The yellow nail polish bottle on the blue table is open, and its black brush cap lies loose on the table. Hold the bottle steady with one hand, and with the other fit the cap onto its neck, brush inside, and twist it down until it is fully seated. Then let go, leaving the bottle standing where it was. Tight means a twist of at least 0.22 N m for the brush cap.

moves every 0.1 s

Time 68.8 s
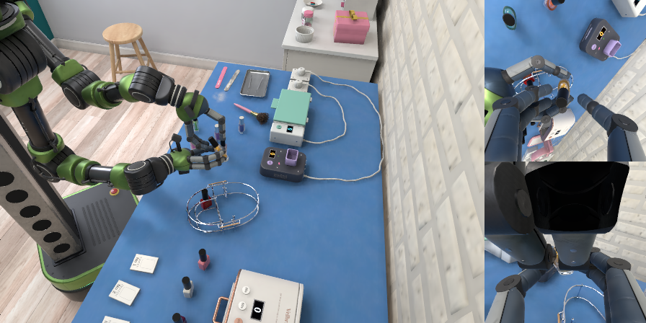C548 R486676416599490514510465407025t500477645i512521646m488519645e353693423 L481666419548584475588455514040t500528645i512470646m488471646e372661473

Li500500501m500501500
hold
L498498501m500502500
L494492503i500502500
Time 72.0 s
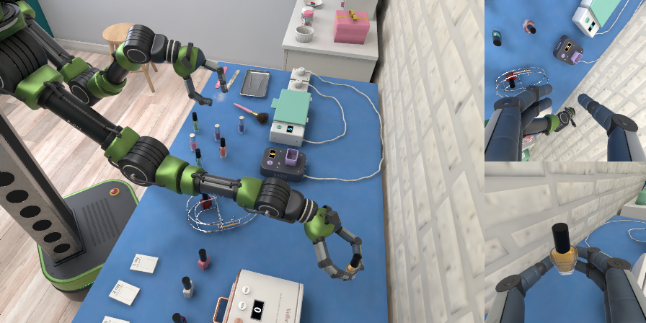C548 R563678328548533419415498448025t500477645i512521646m488519645e438658393 L483641441561575474579445527038t500528646i512473647m488473646e374663481

R507502491
hold
hold
hold
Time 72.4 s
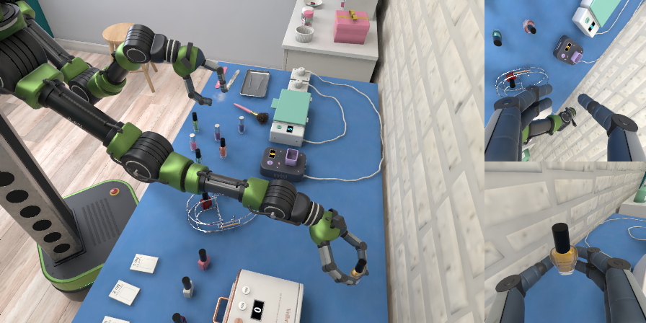C548 R565679326547534418414498449025t500477645i512521646m488519645e441653391 L482641441561575474579445527038t500528646i512473647m488473646e374663481

hold
R498499501t500526489i500478491m500481493
R498502501e502501500 L498502501e501503499
R498509501e502508500 L498509501e501510499
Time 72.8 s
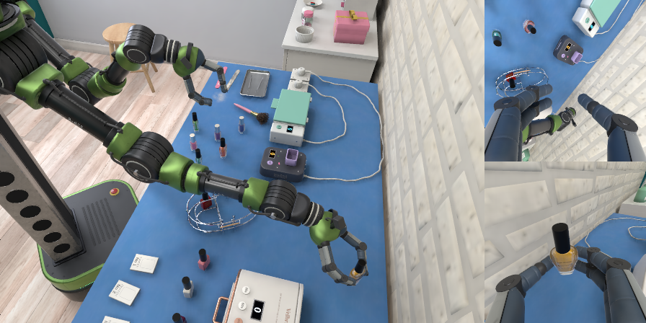C548 R565679326547534419414498449025t500478645i512521646m488519646e441653391 L482642441561575474579445527038t500528646i512473647m488473646e374663481

R498518501e502516499 L498519501e501518499
R498527501e503520499 L499528500e499525500
R499529500e503522499 L499531500e499527500
R498529500e503523499 L499530500e499528500
